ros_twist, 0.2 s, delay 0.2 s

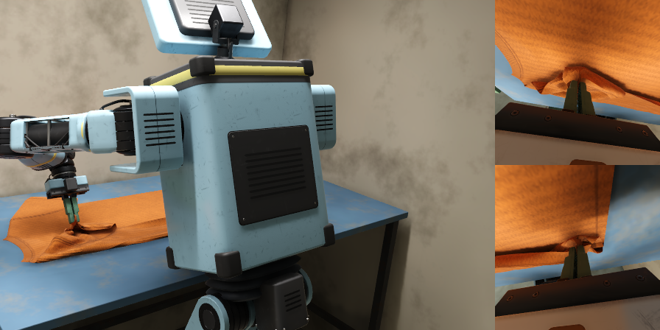R 348 -229 835, -56 1 -83, 0 -100 -1, 3. L 431 238 854, -53 1 -85, -1 -100 0, 4. Base. Camera -905 753 1437, 73 -63 -27, -64 -77 8

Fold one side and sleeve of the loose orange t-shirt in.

right_twist: {linear: {x: 0.023, y: 0.004, z: -0.007}, angular: {x: 0.03, y: 0.06, z: -0.01}}
right_gripper: {position: 0.001}
left_twist: {linear: {x: 0.051, y: 0.001, z: -0.034}, angular: {x: 0.00, y: 0.00, z: 0.00}}
left_gripper: {position: 0.001}
cmd_vel: {linear: {x: 0.000, y: 0.000}, angular: {z: 0.00}}
